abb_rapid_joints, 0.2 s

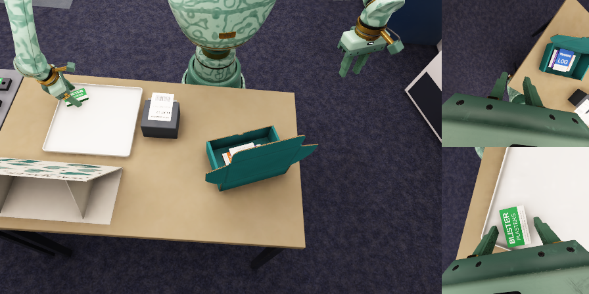R joints 46 91 -101 82 141 -51 -130, 187 -568 782, -9 30 -95, 95 30 1, 75. L joints 116 57 -105 113 125 -101 91, 462 277 1089, 14 2 -99, 10 -99 0, 34. Torso joints 362. Base. Camera 971 -241 1745, -44 15 -88, 20 98 6
T_ROB_R: MoveAbsJ [46.5,91.5,-100.7,82.1,140.6,-51.0,-130.0], vmax, fine, tool0;
T_ROB_R: g_MoveTo 75.3;
T_ROB_L: MoveAbsJ [115.7,57.3,-104.9,112.7,124.8,-100.9,91.5], vmax, fine, tool0;
T_ROB_L: g_MoveTo 34.0;
Set_torso [362.4];
Set_base [0.0,0.0,0.0];

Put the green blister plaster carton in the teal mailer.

T_ROB_R: MoveAbsJ [46.0,90.7,-101.0,81.3,140.9,-50.2,-130.8], vmax, fine, tool0;
T_ROB_L: MoveAbsJ [115.8,57.2,-104.9,112.7,124.8,-100.9,91.5], vmax, fine, tool0;
Set_base [0.0,0.1,0.0];
